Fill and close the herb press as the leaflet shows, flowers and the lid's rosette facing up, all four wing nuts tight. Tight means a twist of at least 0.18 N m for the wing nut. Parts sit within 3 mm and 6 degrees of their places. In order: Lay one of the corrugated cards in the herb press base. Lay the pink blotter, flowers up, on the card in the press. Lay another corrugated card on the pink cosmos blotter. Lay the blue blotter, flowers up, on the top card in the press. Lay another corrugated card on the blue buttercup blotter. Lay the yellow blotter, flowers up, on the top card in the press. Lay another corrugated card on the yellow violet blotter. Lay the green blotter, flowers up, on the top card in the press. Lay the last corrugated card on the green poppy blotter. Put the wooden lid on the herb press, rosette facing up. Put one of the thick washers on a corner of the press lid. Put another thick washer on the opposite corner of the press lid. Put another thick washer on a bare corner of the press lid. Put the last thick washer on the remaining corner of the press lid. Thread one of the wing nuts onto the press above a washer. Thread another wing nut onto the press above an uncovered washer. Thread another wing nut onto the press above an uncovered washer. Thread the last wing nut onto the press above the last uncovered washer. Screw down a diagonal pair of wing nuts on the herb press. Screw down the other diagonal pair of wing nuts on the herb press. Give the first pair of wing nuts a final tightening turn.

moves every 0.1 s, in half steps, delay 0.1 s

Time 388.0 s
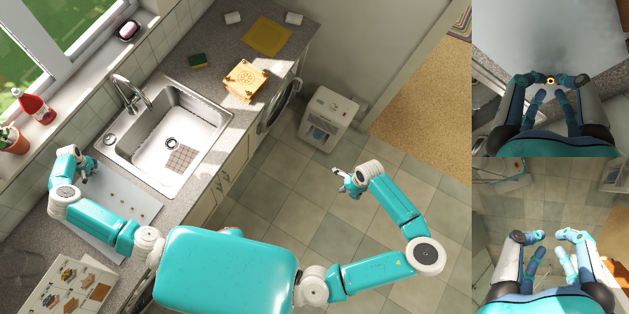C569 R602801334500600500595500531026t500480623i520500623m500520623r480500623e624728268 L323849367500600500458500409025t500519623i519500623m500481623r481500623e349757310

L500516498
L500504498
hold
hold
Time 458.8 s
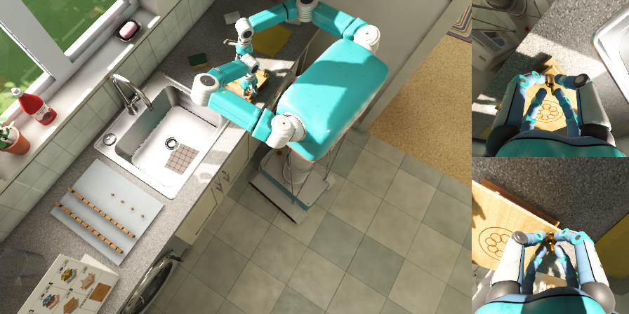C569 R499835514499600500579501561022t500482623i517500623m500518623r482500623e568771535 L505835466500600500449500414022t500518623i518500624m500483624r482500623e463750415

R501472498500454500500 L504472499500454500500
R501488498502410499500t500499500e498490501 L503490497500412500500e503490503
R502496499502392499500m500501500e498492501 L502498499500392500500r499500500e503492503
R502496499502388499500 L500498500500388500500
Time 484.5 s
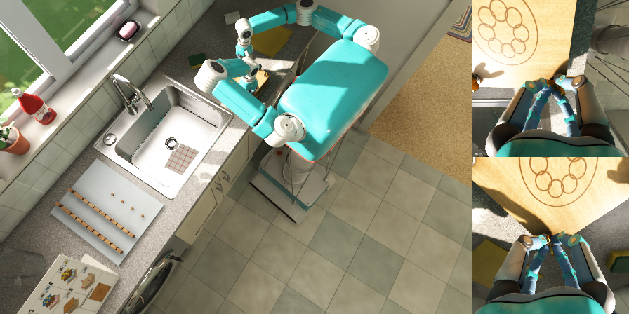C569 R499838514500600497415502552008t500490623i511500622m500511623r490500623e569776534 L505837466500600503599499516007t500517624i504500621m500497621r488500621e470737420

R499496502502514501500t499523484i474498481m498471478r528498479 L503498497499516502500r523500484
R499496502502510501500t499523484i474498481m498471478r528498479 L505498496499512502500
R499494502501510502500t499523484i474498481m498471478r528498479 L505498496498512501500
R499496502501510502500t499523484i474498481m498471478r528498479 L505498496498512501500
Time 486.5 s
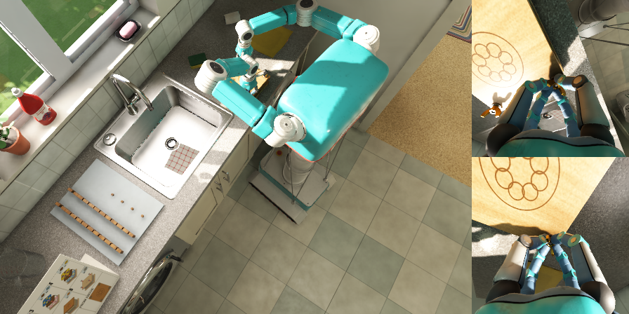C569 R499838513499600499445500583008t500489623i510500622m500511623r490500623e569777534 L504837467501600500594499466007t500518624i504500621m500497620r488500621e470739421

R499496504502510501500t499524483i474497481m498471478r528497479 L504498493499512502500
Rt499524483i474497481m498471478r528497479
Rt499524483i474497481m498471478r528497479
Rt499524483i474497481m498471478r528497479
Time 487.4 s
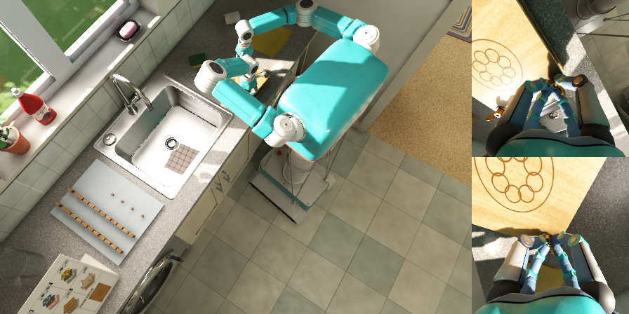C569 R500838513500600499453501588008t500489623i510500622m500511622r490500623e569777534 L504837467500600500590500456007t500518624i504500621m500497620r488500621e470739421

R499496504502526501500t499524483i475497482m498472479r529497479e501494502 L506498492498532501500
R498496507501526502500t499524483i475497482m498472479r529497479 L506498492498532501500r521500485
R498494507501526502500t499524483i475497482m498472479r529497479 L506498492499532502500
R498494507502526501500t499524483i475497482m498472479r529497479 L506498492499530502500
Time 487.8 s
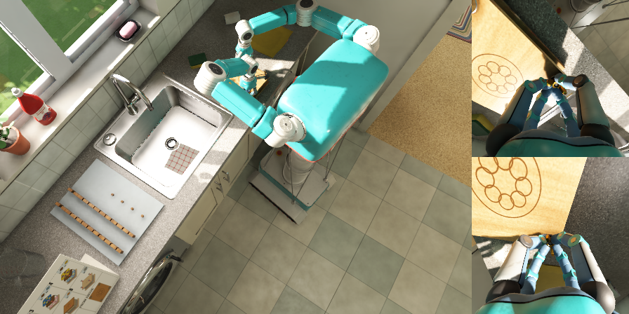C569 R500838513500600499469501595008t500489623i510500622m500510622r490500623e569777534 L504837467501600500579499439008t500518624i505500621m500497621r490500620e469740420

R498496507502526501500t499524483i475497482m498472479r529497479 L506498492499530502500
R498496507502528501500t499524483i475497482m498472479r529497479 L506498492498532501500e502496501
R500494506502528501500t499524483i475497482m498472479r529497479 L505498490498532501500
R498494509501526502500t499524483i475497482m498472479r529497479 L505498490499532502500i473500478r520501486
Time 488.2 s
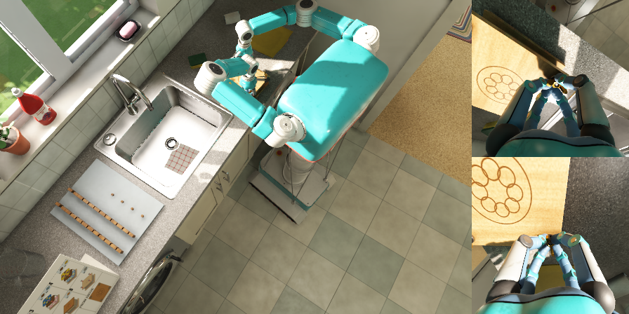C569 R499838513500600499486501599008t500489623i510500622m500511622r490500623e569778534 L504837467501600500565500424009t500519624i505500622m500497621r490500620e469740420

R498496509501526502500t499524483i475497482m498472479r529497478 L505498490499530502500t500472483r519501487
R498496509502522501500t499524483i475497482m498472479r529497478 L507500490498524501500t500472484r518500487
R496494509502516501500t499524483i475497482m498472479r529497478 L507500488500518500500
R496494509502514501500t499524483i475497482m498472479r529497479 L507500488500516500500
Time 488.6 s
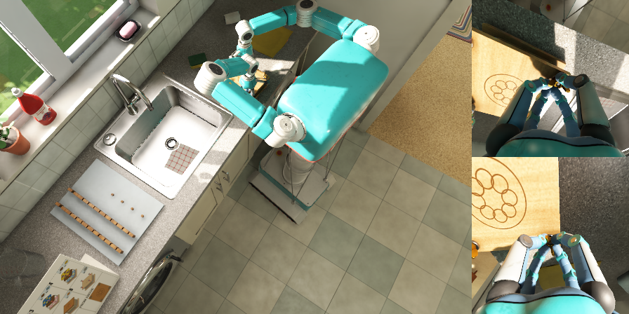C569 R500838513500600499499501600008t500489624i510500622m500511622r490500623e569778534 L504837468500600500552500415010t500520625i505500622m500497621r493500618e469740420

R501498498500498500500t499525482i475496482m498472479r529497478 L501498498500498500500
Rt499525482i475496482m498472479r529497478
Rt499524483i475496482m498472479r529497478
R500496500t499524483i475496482m498472479r529497478
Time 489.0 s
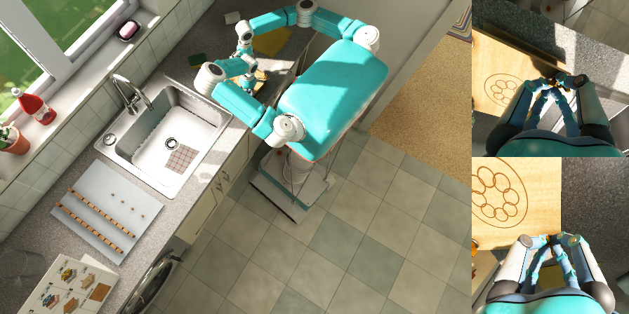C569 R500838513501600498496502600008t500490623i510500622m500511623r490500623e569778534 L504837467501600500553499415010t500520625i505500622m500497621r493500618e469741420

Rt499524483i475496482m498472479r529497478
R501498498500500500500t499524483i475496482m498472479r529497478 L502498499500500500500
Rt499524483i475496482m498472479r529497478
Rt499524483i475496482m498472479r529497478
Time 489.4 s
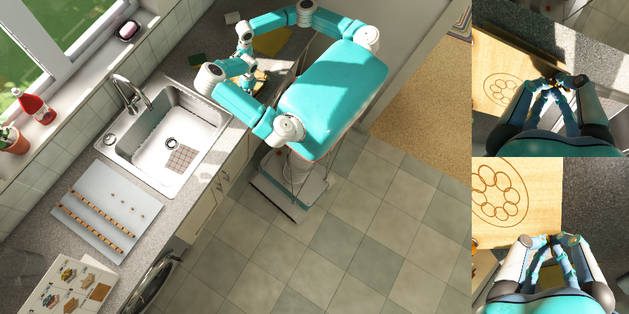C569 R500838512501600498495502600008t500490623i510500622m500511623r490500623e569778534 L504837467501600499554499416010t500520625i505500622m500497621r493500618e469741420

Rt499524483i475496482m498472479r529497478
Rt499520487i479498486m498477484r524498483
R498496501501496502500t500508496i492499496m499490495r510499495 L504496499502496501500t500477487i480500484m500517486r513500491
R498496501501484502500t500499500i501500500m500501500r499500500 L506496500502488501500t500489494i498500496m500500497r499500500
R498496501501474502500t500498500i502500500m500502500r498500500 L506496500502482501500t500498498i513500501m500485502r489500504
R498494501501470502500t500497500i503500500m500503500r497500500 L504494499500478500500t500500499i515500502m500483503r487500505
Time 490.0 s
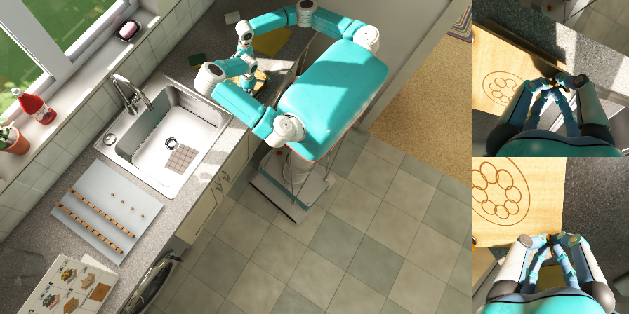C569 R500837513501600498490502599010t500488624i512500622m500512623r489500623e569778534 L504837467501600500557499418011t500520625i506500621m500496620r493500618e469741420

R499480502502478501500t500497500i503500500m500504500r497500500 L505482495500480500500t500500499i516500503r486500505
R499466504502490501500t500494499i507500500m500507500r493500499 L504470491501484502500t500500499i509500502r487500505
R500460506502494501500t500494499i505500501r494500500 L504464491501488502500i503500500m500497500r492500502
R500462506t500495499i504500501 L505464495501488502500r499500500
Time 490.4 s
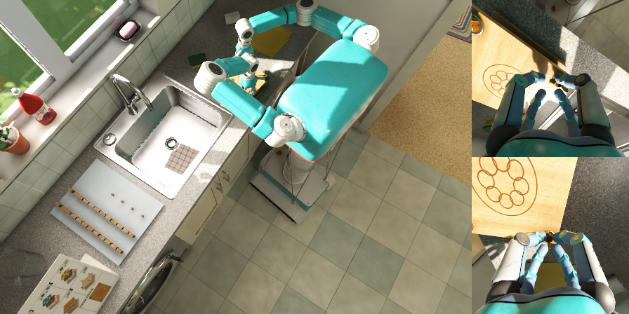C569 R500834513500600499475501597019t500483624i515500622m500516623r485500623e569776534 L505834467500600500568500427026t500520623i521500623m500480623r480500623e469738419

R499474504501498502500t500499500 L503476497i499500500r502500499
Li499500500m500501500
R502496499i501500500 Lr502500500
Li499500500
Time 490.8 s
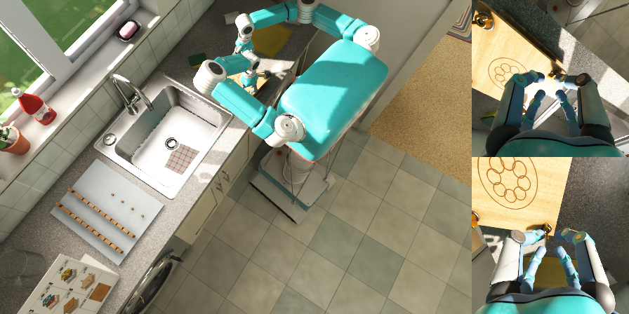C569 R499829514499600500472500596026t500480623i519500623m500520623r480500623e569774535 L505829466499600500572501431026t500519623i521500623m500480623r479500623e469735418

hold
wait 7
R504498491t500501500i499500500m500499500r501500500 L499498488500514500500i498500499m500501499r503500499
R506498484t500505498i493500497m500494497r507500497 L494498481500528500500t500495498i491500496m500508497r509500496
R504498486500496500500t500502500i498500500m500498500r502500500 L496498485500534500500t500498500i496500499m500503499r504500499
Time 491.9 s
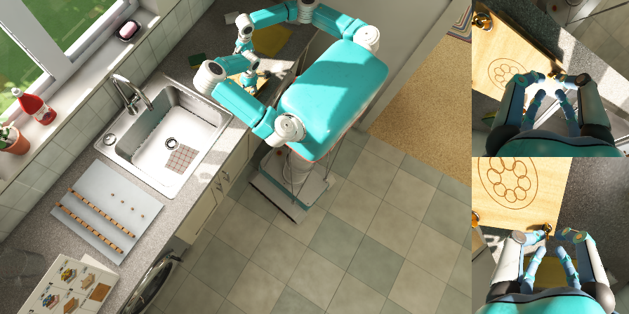C569 R499829514499600500473500596026t500480623i520500623m500520623r480500623e569774535 L505829466499600500569501428026t500519623i520500623m500480623r480500623e469735417

R502500493500492500500t500503498i495500498m500496498r505500498 L500498494500534500500t500494497i491500496m500509496r509500496
R502500499500492500500t500499501i502500502m500501502r498500502 L502500499500534500500t500501501i503500502m500498502r497500502e501500502
R502500501500494500500i502500501r498500501 L500500500498534501500t500498499i498500499m500502499r502500499
R502498499500496500500 L502498499499534502500t500504502i505500503m500495503r495500503
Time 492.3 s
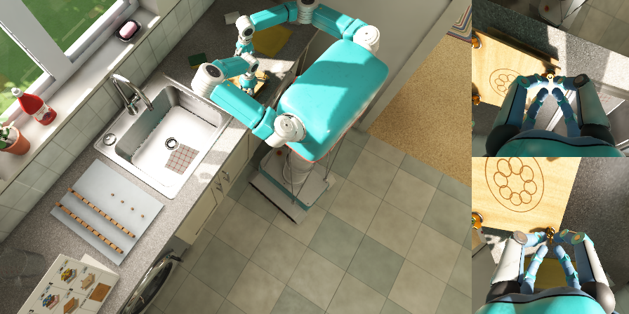C569 R500829512499600500468500595019t500484622i515500622m500516622r485500622e569774535 L504830464500600500549500413015t500515621i513500620m500487620r488500621e468735415

R502500499502496499500 L502498499501534502500t500502502m500497502
R502498499502496501500 L501500498500534500500
R501500498501496502500 L501500498500532500500
R501506498 L502504499500520500500r499500500
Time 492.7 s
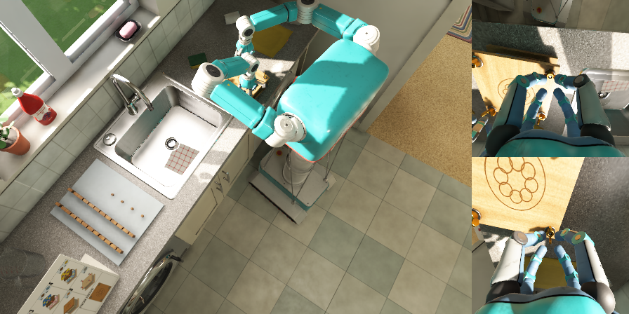C569 R500830512499600501465499594022t500482623i518500623m500518623r482500623e569774535 L504830464499600500525500403022t500518623i517500623m500483623r483500623e468736415

R502510499500498500500 L502510499
R500514500 L502514499
R499514498 L502516499
R501514498 L501516498
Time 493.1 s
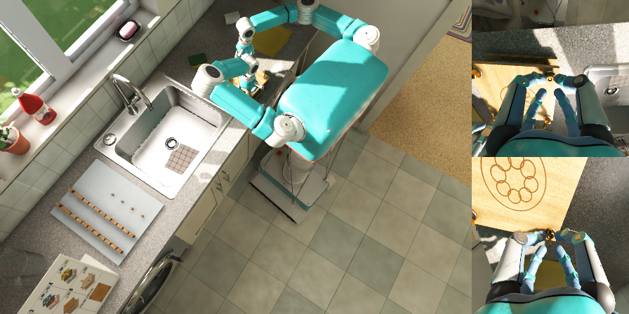C569 R500833513498600500464499593022t500482623i518500623m500518624r482500623e569776535 L504832464500600500516500401022t500518624i517500623m500483623r483500623e467738416

R502514499 L501514498
R502508499 L500508500
hold
L501498498
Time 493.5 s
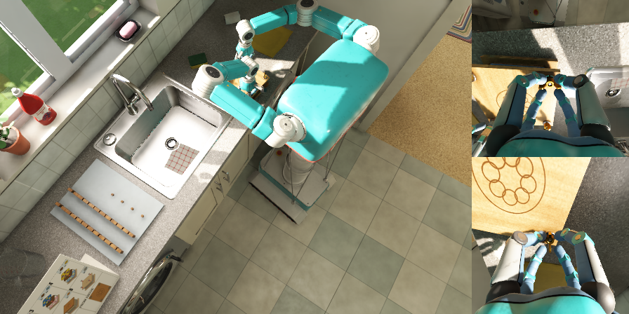C569 R500836513498600500464499593022t500482623i518500623m500518624r482500623e570777535 L504836464500600500516500401022t500518624i517500623m500483623r482500623e467741417

hold
R501494498 L501494498
R501480498 L502478499
R501464498500496500500 L502464499500494500500
R501472498499468498500 L501472498502454499500e507476494
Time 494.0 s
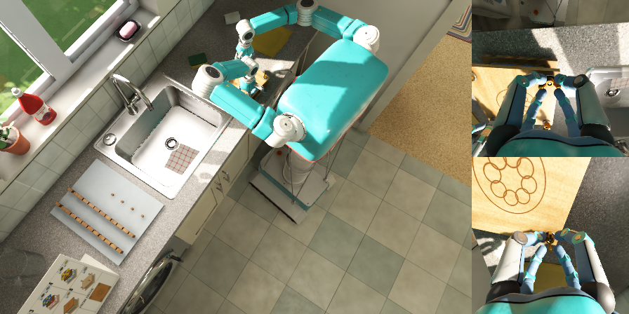C569 R500834512498600500464499593022t500482623i518500623m500518624r482500623e569777535 L504834464500600500516500401022t500518624i517500623m500483623r482500623e467740417

R501488498499440498500e498486501 L503488497502408499500e509482502
R502496499500426500500e499488502 L502496499500388500500e508488506
R502496501500424500500 L502498499501386498500
R502498499500424500500 L502498499503386497500e507488502
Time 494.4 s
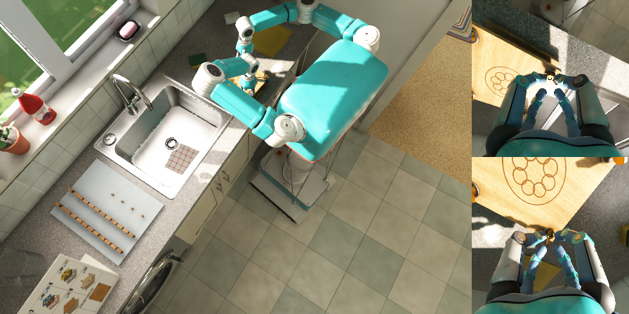C569 R500831512499600499432500574022t500482623i518500623m500518624r482500623e569774535 L504831464499600500566500425022t500518624i517500623m500483623r482500623e468735416

R501498498500422500500 L499498498504384499500
R501496498499422502500 L501498498504384499500
R502496499499424502500 L502498499503384497500e507486504
R502498499501424502500 L502498499503384497500
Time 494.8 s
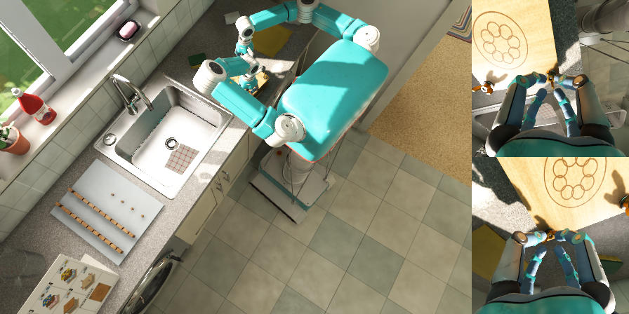C569 R500831512499600498403500525022t500482623i518500623m500518624r482500623e569773535 L504831464499600502600501501022t500518624i517500623m500483623r482500623e470733417

R501498498502424501500 L501496498501386498500
R501498498504424501500 L501498498499386496500e513488509
R499496498506422500500 L502498499497384497500
R502496499504422501500 L502496499498384499500
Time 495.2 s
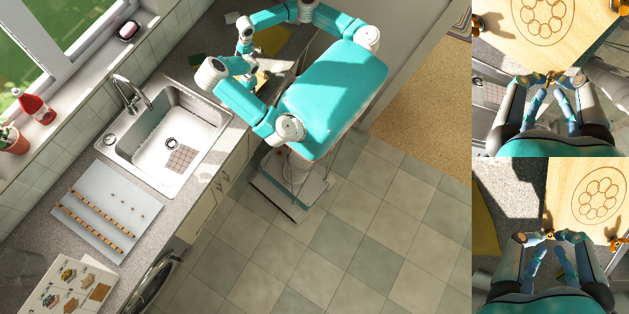C569 R500831512499600498405499468022t500482623i518500623m500518624r482500623e569773535 L504831464499600502564499577022t500518624i517500623m500483623r482500623e472730418

R502498499502424499500e500494500 L502496499499384498500
R501498498502424499500 L502498499501386498500
R501496498502424499500 L501498498502386499500e522478512
R502496499500424500500 L501498498500386500500
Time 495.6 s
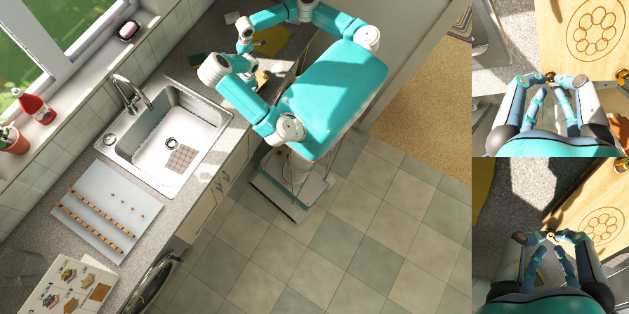C569 R500831512499600500438499421022t500482623i518500623m500518624r482500623e569771535 L504831464500600500483500599022t500518624i517500623m500483623r482500623e475727420

R502496499501424502500 L504496499499386498500
R502498499501424502500 L504498499501386498500e531476514
R501498498502422499500e500494500 L501498498502384499500
R501496498502424499500 L501496498500384500500
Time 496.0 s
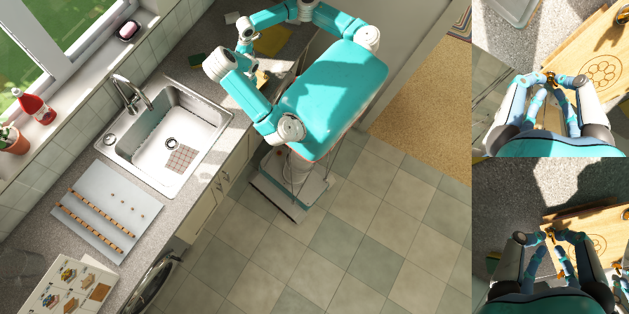C569 R500831512499600499491499400022t500482623i518500623m500518624r482500623e569771535 L504831464500600500415500552022t500518624i517500623m500483623r482500623e481722423

R501498498502428499500 L502498499500392500500
R502506499500456500500 L502506499500434500500
R502512499500484500500 L502512499500476500500
R500518500 L502518499
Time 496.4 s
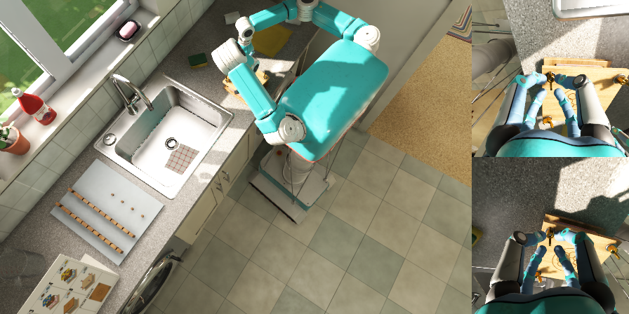C569 R500832512499600499538500407022t500482623i518500623m500518624r482500623e569771535 L504832464499600500401499483022t500518624i517500623m500483623r482500623e488718427

R499520498 L501520498
R501518498 L501518498
R502512499 L502512499
R502506499 L502506499
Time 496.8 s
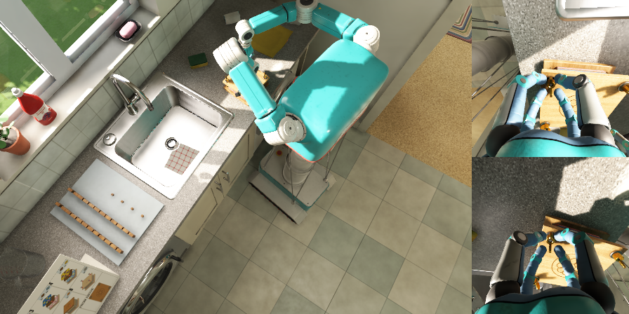C569 R500836512500600499539500408022t500482623i518500623m500518624r482500623e569773535 L504836464499600500402499481022t500518624i517500623m500483623r482500623e489720429

hold
hold
hold
Rt500505500i495500500m500494500r505500500 Lt500494500i495500500m500505500r505500500
R501496498501502502500 L499496498
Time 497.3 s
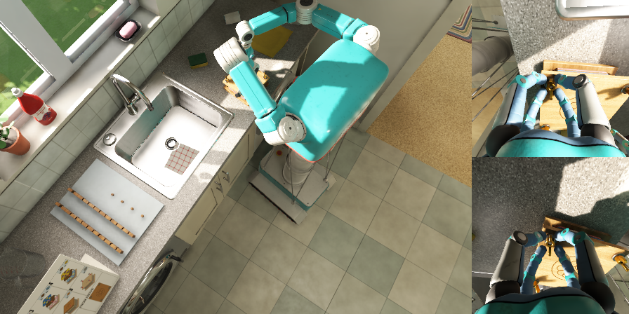C569 R500837512499600500538500408022t500482623i518500623m500518624r482500623e569774534 L504838464499600500402499481022t500518624i517500623m500483623r482500623e489721430

R503496497501504502500t500505500i495500500m500494500r505500500 L499498498500504500500t500494500i494500500m500506500r505500500
R504498499501508502500t500505500i494500500m500494500r505500500 L500498500500510500500t500494500i494500500m500506500r506500500
R502498499500516500500t500501500i495500500m500494500r505500500 L502498499500518500500t500498500i494500500m500506500r501500500
R501498498500524500500t500500499i494500500m500498499r501500500 L502498499500524500500t500494496i493500496m500508496r507500496
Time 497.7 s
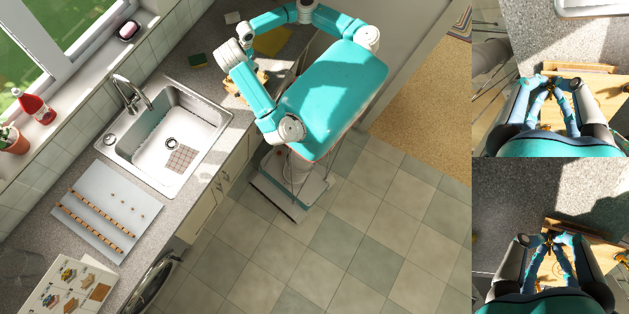C569 R500837512498600500535501406012t500487624i513500623m500512624r487500623e569774535 L504837464499600500401499485012t500512624i513500624m500487624r487500624e488721430

R501498498500524500500t500510495i488500493m500487492r512500493 L501500498500526500500t500485490i481500487m500519487r518500488
R502498499500524500500t500519489i477500484m500477483r523500484 L500500500500528500500t500478485i472500478m500528478r529500479
R500498500500524500500t500525484i469500474m500470476r531500476e500496500 L500498500500528500500t500477484i470500476m500530476r530500477
R502496499500522500500t500523485r529500478 L501498498501528502500t500478485m500530477r529500478
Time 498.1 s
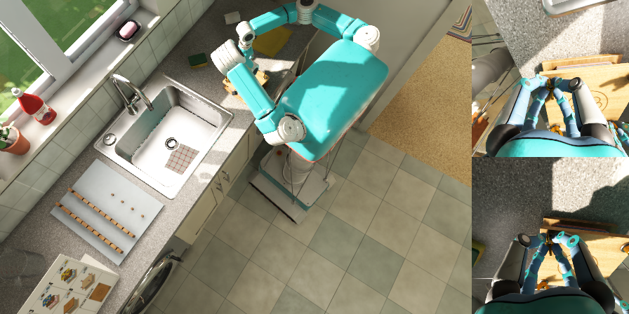C569 R500837512499600500518500402009t500488623i512500624m500510623r488500623e569774535 L504837464500600500400500503009t500511623i511500623m500488623r488500623e486722429

R501496498498522501500m500470477 L501498498501530502500
R499496498499522502500 L502498499500530500500
R500496500502492499500t500521486r528500479 L502498499500490500500
hold
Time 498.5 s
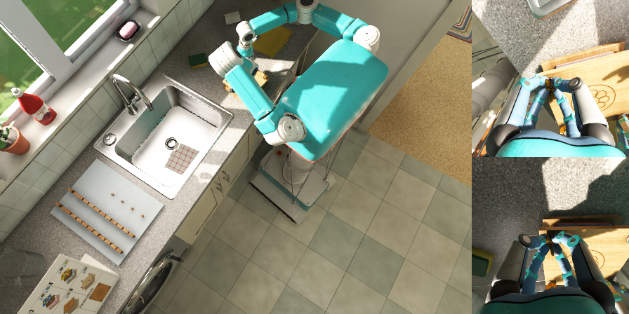C569 R501838512499600500503500400008t500489623i512500624m500510623r490500622e569774535 L503837464500600500402500521009t500510623i512500623m500489623r488500623e484724427

R499496498501494502500
hold
hold
R500496500501510502500 L506498498502514499500
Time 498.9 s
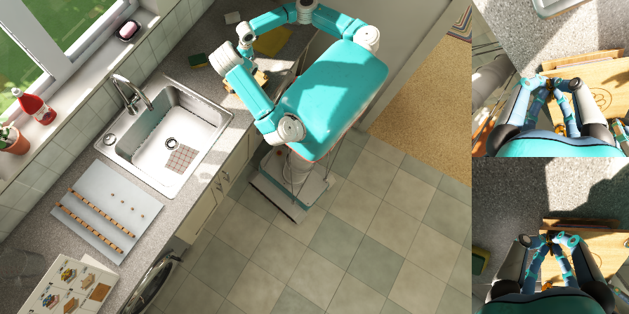C569 R501838512500600501510501400008t500489623i512500624m500510623r489500622e569774535 L503837464500600500401500512008t500510623i511500623m500489623r488500623e485723428

R500496500499518502500 L506498498500524500500
R499496498499522502500 L506498498500530500500
R499496498501522502500 L506498498501530502500
R501496498500494500500 L504498499500494500500
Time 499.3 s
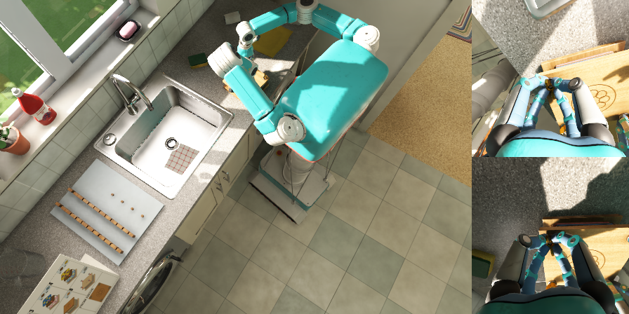C569 R501838512500600500500500400008t500489623i511500624m500510623r490500622e569774535 L503837464500600500403500524009t500510623i512500623m500489623r488500623e483724427

hold
Ri469500474m501471478r527500480
hold
hold
